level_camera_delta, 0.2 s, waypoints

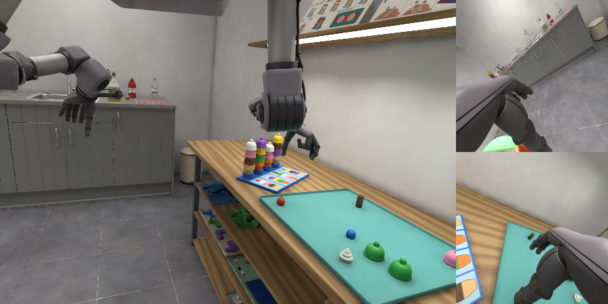R 271 252 953, 0 100 1, 99 0 -11, 84, tips 15 -2 125, 25 96 126, 5 96 126, -11 40 66, -27 37 59. L -477 204 922, -22 97 8, 64 20 -74, 96, tips 15 12 123, 26 -105 124, 5 -106 125, -16 -106 122, -40 -102 103. Base. Camera 1211, 2 27 96, 100 -8 0

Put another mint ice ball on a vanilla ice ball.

R526516440499504500501t501499500i500500500m500499500r500500500l500500499 L500500499500500500500 B500500500
